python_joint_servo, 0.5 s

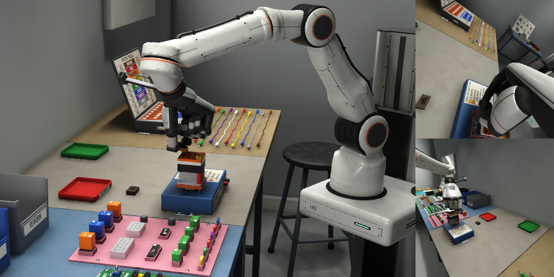R joints 15 28 76 -72 136 93, 527 -230 950, -1 0 -100, -94 -34 1, 0, tips 31 61 152, 27 76 155, 9 64 89, -14 60 80, -31 59 72. Torso joints 387. Base. Camera 1480 873 1434, -66 -69 -29, -73 68 1
arm.servo_j([0.269, 0.483, 1.332, -1.265, 2.371, 1.630])
arm.gripper.move(0.000)
arm.move_thumb(0.031, 0.061, 0.152)
arm.move_index(0.027, 0.076, 0.155)
arm.move_middle(0.009, 0.064, 0.089)
arm.move_ring(-0.014, 0.060, 0.080)
arm.move_little(-0.031, 0.059, 0.072)
torso.move(0.387)
base.move(0.000, 0.000, 0.000)

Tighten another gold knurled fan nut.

arm.servo_j([0.227, 0.412, 1.435, -1.232, 2.212, 1.594])
arm.gripper.move(0.015)
arm.move_thumb(0.023, 0.040, 0.156)
arm.move_index(0.024, 0.093, 0.156)
arm.move_middle(0.009, 0.062, 0.104)
arm.move_ring(-0.014, 0.057, 0.092)
arm.move_little(-0.030, 0.056, 0.082)
base.move(0.000, 0.001, 0.003)
